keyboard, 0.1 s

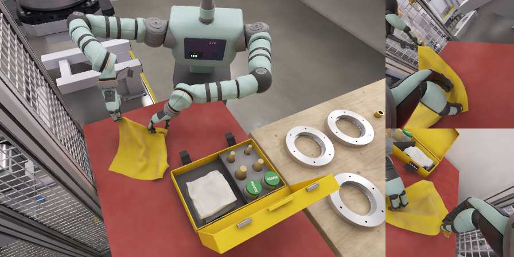R -255 659 527, 0 100 0, 13 0 -99, 0, tips 14 32 106, 17 43 105, 7 43 106. L -114 764 558, 0 100 0, 95 0 30, 38, tips 13 -14 104, 18 -64 105, 3 -64 105. Base. Camera 792, 2 81 59, 100 -3 0

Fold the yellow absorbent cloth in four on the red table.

L> f4
